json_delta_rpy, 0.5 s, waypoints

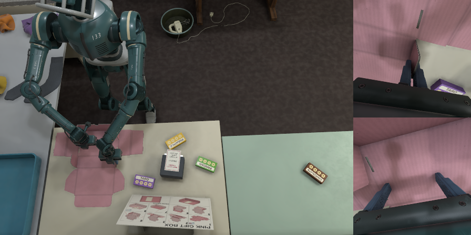R 515 -68 15, 1 0 -100, -6 100 0, 103. L 614 94 46, 18 2 -98, -7 100 1, 7. Base. Camera 917 528 1512, -36 -7 -93, -4 100 -5

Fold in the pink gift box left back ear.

{"right": {"position": {"x": -0.6, "y": -5.3, "z": -19.0}, "rotation": {"roll": 0.5, "pitch": 0.2, "yaw": 0.2}, "grip": 0.95}, "left": {"position": {"x": 0.0, "y": 0.2, "z": 0.0}, "rotation": {"roll": 0.1, "pitch": 1.3, "yaw": 0.0}, "grip": 0.00}, "base": {"forward": 0.1, "left": 0.0, "turn_left": 0.0}}
